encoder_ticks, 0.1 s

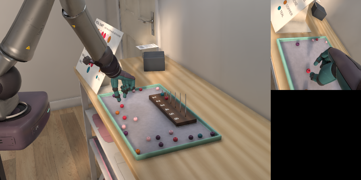R joints -1 36 41 121 54 -6 -85, 387 307 54, 0 0 -100, 51 86 0, 12, tips 15 28 124, 16 66 125, 6 43 74, -10 40 66, -21 39 60. Torso joints 690. Camera 521 -921 598, -6 92 -39, 100 4 -5
2039,2454,2515,3426,2660,1978,1079,12,15,28,124,16,66,125,6,43,74,-10,40,66,-21,39,60,690

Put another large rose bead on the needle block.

2045,2458,2522,3429,2657,1973,1080,11,15,28,124,15,65,125,6,44,74,-10,40,66,-21,39,60,690
